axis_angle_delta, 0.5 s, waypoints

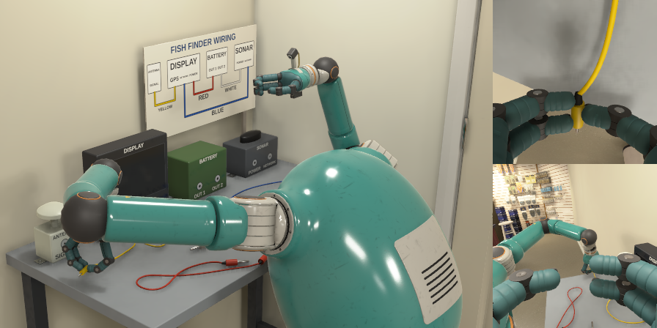R 353 -142 389, 14 99 -7, 99 -15 -6, 24, tips 0 -21 129, 12 20 130, -12 20 130. L 488 346 34, 9 26 -96, -93 -31 -17, 5, tips 0 14 129, 12 -8 131, -12 -8 131. Base. Camera -749 1293 869, 59 -73 -35, -78 -63 1

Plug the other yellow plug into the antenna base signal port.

right position: 0.0 0.0 0.0; gripper: 2.4; thumb: 0.0 0.0 0.0; index: 0.0 0.0 0.0; middle: 0.0 0.0 0.0
left position: 0.8 -0.7 0.5; rotation: 0.01 0.06 -1.00 25.7; gripper: 0.0; thumb: 0.0 -1.1 -0.6; index: 0.0 0.8 -0.4; middle: 0.0 0.8 -0.5
